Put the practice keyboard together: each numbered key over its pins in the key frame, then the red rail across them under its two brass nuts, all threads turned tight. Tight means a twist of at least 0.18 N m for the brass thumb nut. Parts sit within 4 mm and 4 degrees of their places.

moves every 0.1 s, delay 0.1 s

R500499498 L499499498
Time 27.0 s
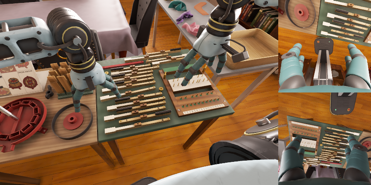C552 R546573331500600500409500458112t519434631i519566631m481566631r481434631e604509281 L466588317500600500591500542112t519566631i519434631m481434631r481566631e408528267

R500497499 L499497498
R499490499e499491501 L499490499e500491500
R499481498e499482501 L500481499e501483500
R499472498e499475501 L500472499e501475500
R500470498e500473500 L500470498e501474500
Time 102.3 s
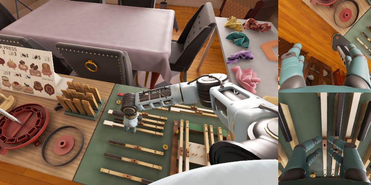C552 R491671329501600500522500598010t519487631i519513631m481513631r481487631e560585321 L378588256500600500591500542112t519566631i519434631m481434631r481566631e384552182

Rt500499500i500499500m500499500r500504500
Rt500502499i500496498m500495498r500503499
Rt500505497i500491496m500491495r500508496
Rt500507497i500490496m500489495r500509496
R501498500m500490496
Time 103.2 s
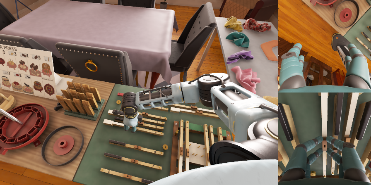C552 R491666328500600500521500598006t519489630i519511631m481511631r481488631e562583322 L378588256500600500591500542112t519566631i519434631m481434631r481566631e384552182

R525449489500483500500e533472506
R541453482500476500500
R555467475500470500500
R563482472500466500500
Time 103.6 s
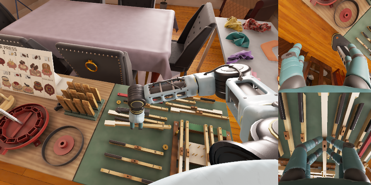C552 R505650322499600501491499600006t519489630i519511631m481511631r481488631e576574322 L378588256500600500591500542112t519566631i519434631m481434631r481566631e384552182

R565494470499463499500
R565498471499462499500
R563500471499461499500
R563500471499460499500
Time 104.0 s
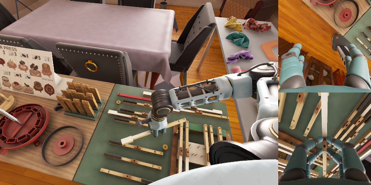C552 R526649313499600501449499586006t519489630i519511631m481511631r481488631e595566313 L378588256500600500591500542112t519566631i519434631m481434631r481566631e384552182

R563500474499460499500
R565500478500460499500
R568500484500462499500
R570500487500464499500
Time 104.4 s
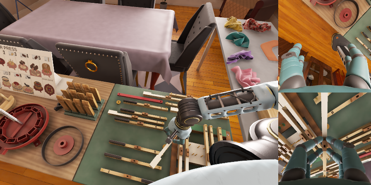C552 R545649307499600501419499558006t519489630i519511631m481511631r481488631e611556297 L378588256500600500591500542112t519566631i519434631m481434631r481566631e383552183

R568501485499470499500e527462441
R563502482500475499500
R551505476500481499500
R539507472500486499500
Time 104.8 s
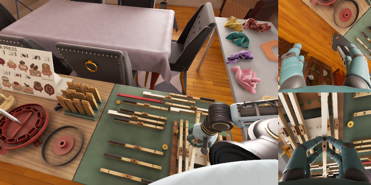C552 R569650300500600501404500527006t519489630i519511631m481511631r481488631e618543279 L378588257500600500591500542112t519566631i519434631m481434631r481566631e383552183

R524510473500491500500
R513512477
R504511484
R500509490
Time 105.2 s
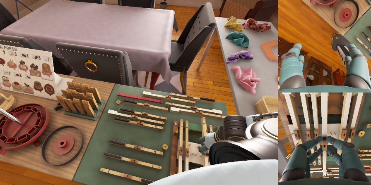C552 R573654293499600501402499522006t519489630i519511631m481511631r481488631e619540275 L378588257500600500591500542112t519566631i519434631m481434631r481566631e383552183

R499505495
hold
hold
hold
hold
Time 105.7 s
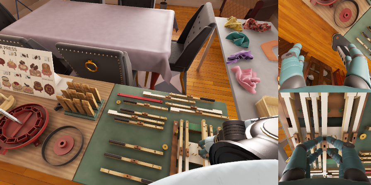C552 R573655292500600500402500522006t519489630i519511631m481511631r481488631e619541276 L378588257500600500591500542112t519566631i519434631m481434631r481566631e383552183

hold
hold
R500500499
Rt500505498r500510496
R499500499
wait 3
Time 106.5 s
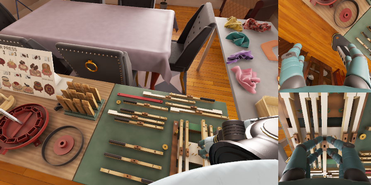C552 R573655292500600500402500522006t519489630i519511631m481511631r481488631e619541277 L378588257500600500591500542112t519566631i519434631m481434631r481566631e383552183

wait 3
R501502498499499499500
R500503498499498499500
R500505498
R500505499
R501505499
